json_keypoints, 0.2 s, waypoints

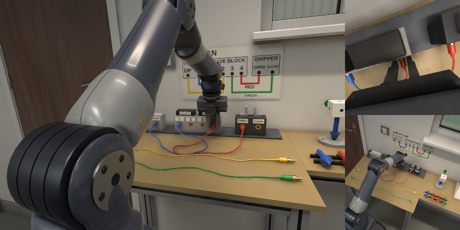R 695 -84 52, 25 -1 -97, -2 -100 0, 24. Camera -122 -190 318, 91 31 -25, 31 -95 -6
{"arm": {"points": [665.4, -83.2, 168.3, 695.5, -61.9, 52.0, 694.5, -105.8, 52.0]}}

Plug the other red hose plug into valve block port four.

{"arm": {"points": [665.3, -83.7, 168.3, 695.6, -59.1, 52.1, 694.4, -109.3, 52.0]}}
